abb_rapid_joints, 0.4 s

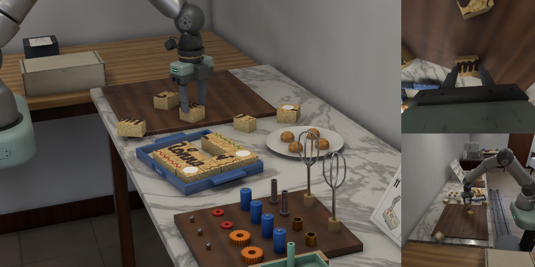R joints -28 43 -42 105 38 48 30, 549 -29 854, 0 0 -100, 89 45 0, 50. Torso joints 488. Base. Camera 112 -1574 1441, 26 89 -38, 95 -30 -5
MoveAbsJ [-27.8,42.7,-41.8,104.6,37.8,47.9,30.2], vmax, fine, tool0;
g_MoveTo 49.9;
Set_torso [487.6];
Set_base [0.0,0.0,0.0];

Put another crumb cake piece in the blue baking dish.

MoveAbsJ [-25.1,37.5,-42.7,104.2,31.1,50.6,20.7], vmax, fine, tool0;
g_MoveTo 48.5;
Set_base [0.0,-0.1,0.0];
